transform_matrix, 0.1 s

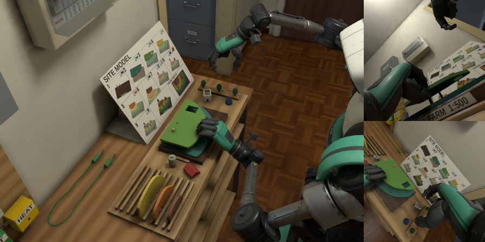R 523 -213 215, -1 0 -100, 94 35 -1, 60, tips 15 9 124, 24 84 126, 6 85 125, -10 40 66, -22 39 60. L 545 -16 88, 98 2 -18, -18 2 -98, 2, tips 15 -22 126, 20 -39 110, 5 -40 109, -10 -40 108, -19 -39 94. Base. Camera 190 780 973, 33 -63 -70, -90 -43 -4
right matrix: -0.349 0.937 -0.007 0.523 0.937 0.349 -0.005 -0.213 -0.002 -0.009 -1.000 0.215; gripper: 0.060; thumb: 0.015 0.009 0.124; index: 0.024 0.084 0.126; middle: 0.006 0.085 0.125; ring: -0.010 0.040 0.066; little: -0.022 0.039 0.060
left matrix: 0.018 -0.176 0.984 0.545 -1.000 0.017 0.021 -0.016 -0.021 -0.984 -0.176 0.088; gripper: 0.002; thumb: 0.015 -0.022 0.126; index: 0.020 -0.039 0.110; middle: 0.005 -0.040 0.109; ring: -0.010 -0.040 0.108; little: -0.019 -0.039 0.094
base: 0.000 0.000 0.000

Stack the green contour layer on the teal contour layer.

right thumb: 0.014 0.009 0.124; little: -0.021 0.039 0.060
left matrix: 0.017 -0.207 0.978 0.546 -1.000 0.020 0.022 -0.016 -0.024 -0.978 -0.207 0.080; gripper: 0.000; thumb: 0.018 -0.050 0.119; index: 0.018 -0.030 0.101; middle: 0.005 -0.032 0.103; little: -0.020 -0.039 0.094
